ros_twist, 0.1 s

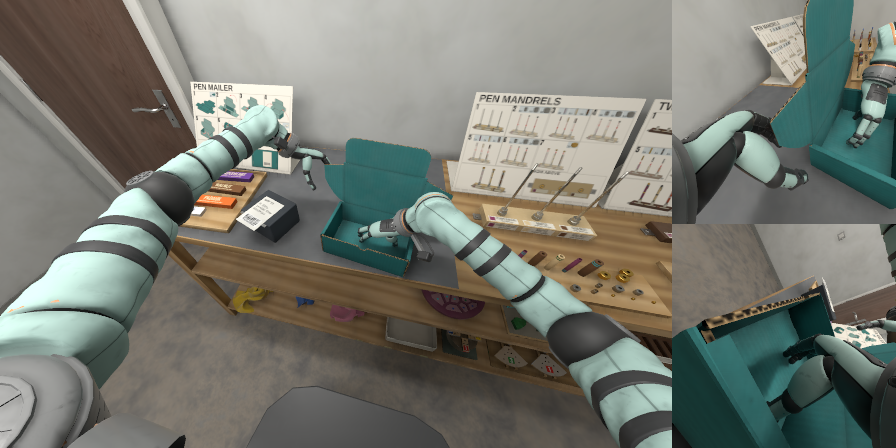R 545 16 853, 30 3 -95, -1 100 2, 81, tips 12 -8 104, 18 86 105, 3 85 105. L 629 193 968, -37 -37 -85, -76 65 5, 46, tips 13 -10 105, 18 -69 105, 3 -68 105. Base. Camera 148 20 1353, 65 19 -74, 24 -97 -4

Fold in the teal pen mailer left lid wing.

right_twist: {linear: {x: -0.003, y: 0.004, z: -0.003}, angular: {x: 0.00, y: 0.00, z: 0.00}}
right_gripper: {position: 0.065}
right_thumb: {thumb_x: 0.004, thumb_y: 0.011, thumb_z: 0.002}
right_index: {index_x: -0.001, index_y: -0.007, index_z: 0.010}
right_middle: {middle_x: 0.000, middle_y: 0.000, middle_z: 0.000}
left_twist: {linear: {x: -0.106, y: 0.031, z: -0.010}, angular: {x: -0.14, y: -0.13, z: 0.13}}
left_gripper: {position: 0.045}
left_thumb: {thumb_x: 0.000, thumb_y: 0.000, thumb_z: 0.000}
left_index: {index_x: 0.000, index_y: 0.000, index_z: 0.000}
left_middle: {middle_x: 0.000, middle_y: 0.000, middle_z: 0.000}
cmd_vel: {linear: {x: 0.000, y: 0.000}, angular: {z: 0.00}}
